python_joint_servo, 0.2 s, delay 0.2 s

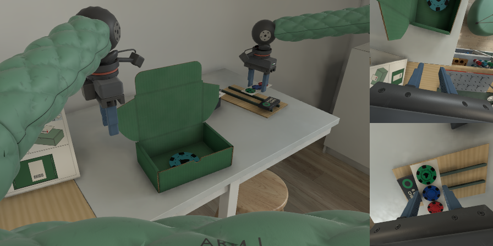R joints 83 56 -93 93 85 -80 -51, 827 -406 76, 0 0 -100, 100 -3 0, 51. L joints 86 50 -84 102 87 -94 -54, 793 267 211, 0 1 -100, -96 27 0, 36. Torso joints 669. Base. Camera 270 556 567, 60 -61 -52, -71 -70 0
right.servo_j([1.445, 0.980, -1.629, 1.616, 1.485, -1.402, -0.896])
right.gripper.move(0.051)
left.servo_j([1.500, 0.879, -1.459, 1.789, 1.525, -1.632, -0.944])
left.gripper.move(0.036)
torso.move(0.669)
base.move(0.000, 0.000, 0.000)

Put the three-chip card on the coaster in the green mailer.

right.servo_j([1.472, 1.102, -1.643, 1.909, 1.466, -1.428, -0.656])
right.gripper.move(0.045)
left.servo_j([1.500, 0.878, -1.459, 1.786, 1.526, -1.633, -0.945])
torso.move(0.668)
base.move(0.000, 0.000, 0.001)
